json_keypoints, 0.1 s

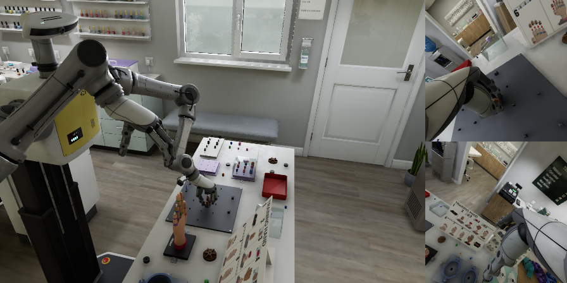R 515 -259 573, 0 0 -100, 100 0 0, 104, tips 9 -10 133, 25 112 135, 7 113 135, -11 113 131. L 540 208 24, 0 0 -100, -99 -13 0, 9, tips 16 -36 135, 25 -59 135, 7 -63 136, -11 -44 66. Base. Camera 811 -812 951, -20 85 -49, 97 24 1
{"right": {"points": [514.9, -258.8, 692.6, 452.7, -258.8, 572.7, 576.4, -258.7, 572.4], "thumb": [8.8, -10.0, 133.1], "index": [24.9, 112.2, 134.9], "middle": [6.5, 112.7, 135.3], "ring": [-11.4, 113.1, 131.3]}, "left": {"points": [539.6, 208.2, 144.5, 525.4, 206.3, 24.5, 553.8, 210.0, 24.5], "thumb": [16.2, -36.4, 134.5], "index": [25.2, -59.2, 135.2], "middle": [7.2, -63.2, 135.8], "ring": [-10.9, -43.7, 66.2]}, "base": [0.0, 0.0, 0.000]}

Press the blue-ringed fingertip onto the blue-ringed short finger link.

{"right": {"points": [514.7, -258.9, 692.6, 452.7, -258.8, 572.7, 576.4, -258.8, 572.5]}, "left": {"points": [539.6, 207.9, 156.7, 529.7, 206.5, 36.7, 549.5, 209.2, 36.7], "thumb": [17.0, -41.0, 133.3], "index": [24.7, -57.0, 134.4], "middle": [6.2, -59.2, 133.8], "ring": [-10.9, -44.8, 64.2]}, "base": [0.0, -0.1, 0.000]}
